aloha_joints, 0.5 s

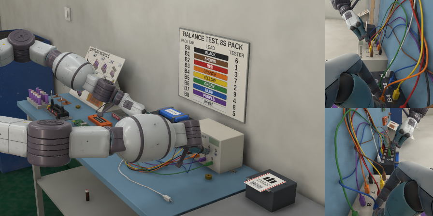R joints -50 116 76 63 158 -46 -138, 942 -543 83, 80 3 -61, 1 100 7, 0, tips 20 46 152, 24 72 154, 9 56 79. L joints 140 12 -119 81 33 -15 22, 945 -202 83, 79 -7 -61, 2 100 -9, 0, tips 21 -45 153, 24 -71 155, 9 -56 79. Torso joints 276. Base. Camera -25 -1702 763, 53 78 -32, 83 -56 0
[2.451, 0.206, -2.075, 1.420, 0.575, -0.254, 0.378, 0.00, 0.021, -0.045, 0.153, 0.024, -0.071, 0.155, 0.009, -0.056, 0.079, -0.878, 2.031, 1.332, 1.105, 2.757, -0.809, -2.416, 0.00, 0.020, 0.046, 0.152, 0.024, 0.072, 0.154, 0.009, 0.056, 0.079, 0.276, 0.000, 0.000, 0.000]

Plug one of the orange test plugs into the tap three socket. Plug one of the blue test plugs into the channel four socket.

[2.448, 0.189, -2.095, 1.374, 0.592, -0.222, 0.372, 0.00, 0.024, -0.068, 0.145, 0.028, -0.048, 0.146, 0.009, -0.055, 0.079, -0.892, 2.065, 1.340, 1.052, 2.770, -0.825, -2.430, 0.00, 0.024, 0.066, 0.145, 0.028, 0.051, 0.146, 0.009, 0.056, 0.079, 0.276, 0.000, 0.000, 0.000]
